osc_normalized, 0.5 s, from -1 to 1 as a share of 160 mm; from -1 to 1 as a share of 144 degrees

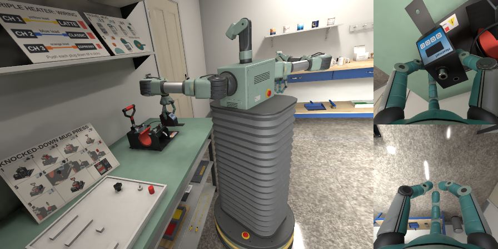R 104 -587 978, 0 0 -100, 100 -6 0, 14, tips 0 -15 147, 13 8 146, -13 7 146. L 539 214 966, 0 0 -100, -46 89 0, 45, tips 0 50 147, 10 -17 141, -12 -17 142. Base. Camera -535 843 1372, 75 -54 -38, -63 -76 -15

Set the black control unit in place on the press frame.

[0.000, 0.000, 0.000, 0.000, 0.000, 0.000, 0.80, 0.000, 0.000, 0.000, 0.000, 0.000, 0.000, 0.000, 0.000, 0.000, 0.327, 0.301, -0.102, 0.007, -0.001, -0.002, 0.58, 0.000, 0.000, 0.000, 0.007, 0.002, 0.000, -0.007, 0.002, 0.000, 0.000, 0.000, 0.000]
